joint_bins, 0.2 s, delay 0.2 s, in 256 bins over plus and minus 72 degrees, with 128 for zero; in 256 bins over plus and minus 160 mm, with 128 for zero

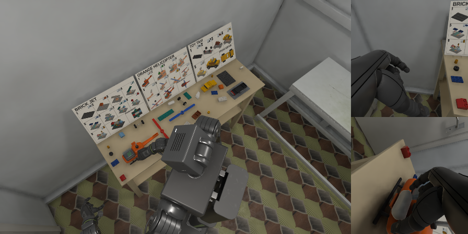R joints -14 20 -27 112 12 -43 -42, 390 -91 58, 45 -18 -87, 44 90 5, 45, tips 12 0 104, 12 78 106, 5 37 57, -8 34 49, -19 34 45. L joints 19 82 -49 118 69 -17 49, 440 261 221, 2 -60 -80, -100 -1 -1, 47, tips 13 2 104, 13 -79 105, 5 -37 62, -9 -34 55, -18 -33 50. Torso joints 870. Base. Camera 50 224 1404, 17 -43 -89, -91 -42 2

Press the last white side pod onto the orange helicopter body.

127 128 130 135 128 121 131 156 129 127 128 128 129 128 128 128 128 128 128 129 128 128 129 128 128 128 128 128 128 128 149 128 128 128 128 128 128 128 128 128 128 128 128 128 128 128 128 128 128 128
